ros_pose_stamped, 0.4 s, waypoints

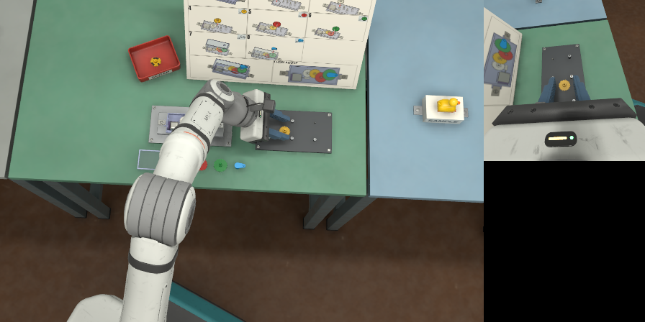R 696 4 43, 31 -64 -70, -90 -43 -1, 34. Camera 281 -100 1291, 23 12 -97, 48 -88 1
pose: {position: {x: 0.6961, y: 0.0040, z: 0.0427}, orientation: {x: 0.780, y: -0.494, z: 0.328, w: 0.203}}
gripper: {position: 0.0344}

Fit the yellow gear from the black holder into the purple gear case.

pose: {position: {x: 0.6991, y: 0.0013, z: 0.0271}, orientation: {x: 0.780, y: -0.493, z: 0.327, w: 0.203}}
gripper: {position: 0.0164}
